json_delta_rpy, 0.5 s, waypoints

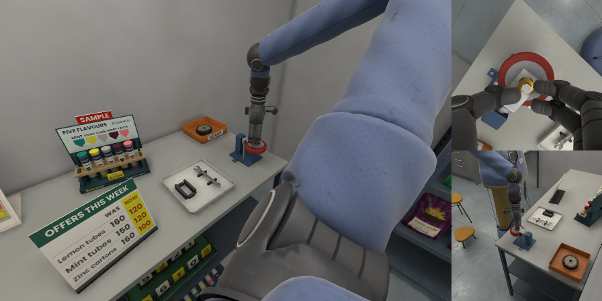R 330 -816 127, 0 0 -100, -29 96 0, 14, tips 0 -19 159, 15 18 160, -15 17 160. Base. Head -62 34. Camera 93 -87 580, 39 -73 -56, -88 -47 0

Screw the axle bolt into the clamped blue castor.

{"arm": {"position": {"x": -6.2, "y": 4.3, "z": 0.4}, "rotation": {"roll": 0.2, "pitch": 0.2, "yaw": 57.7}, "grip": 0.10, "thumb": {"thumb_x": 0.0, "thumb_y": 0.1, "thumb_z": 0.0}, "index": {"index_x": 0.0, "index_y": 0.1, "index_z": -0.1}, "middle": {"middle_x": 0.0, "middle_y": 0.3, "middle_z": 0.2}}, "head": {"pan": 0.1, "tilt": 0.0}}
